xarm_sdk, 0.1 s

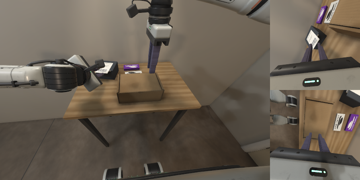R 489 -116 160, 0 0 -100, 100 -2 0, 30. L 564 140 105, 84 -7 -53, -49 -49 -72, 24. Base. Head -6 47. Camera 150 -8 385, 68 -7 -73, -10 -99 0
right.set_servo_cartesian([489.0, -116.1, 160.2, -180.0, -0.1, 89.0])
right.set_gripper_position(197)
left.set_servo_cartesian([564.0, 139.5, 104.8, -126.6, -26.6, -76.1])
left.set_gripper_position(161)
base.move(0.0, 0.0, 0.0)
head.move(-5.9, 46.6)

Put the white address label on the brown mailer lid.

right.set_servo_cartesian([488.9, -116.2, 160.1, -180.0, -0.1, 89.0])
left.set_servo_cartesian([567.8, 146.6, 89.1, -114.2, -16.9, -89.2])
base.move(0.2, 0.0, 0.0)
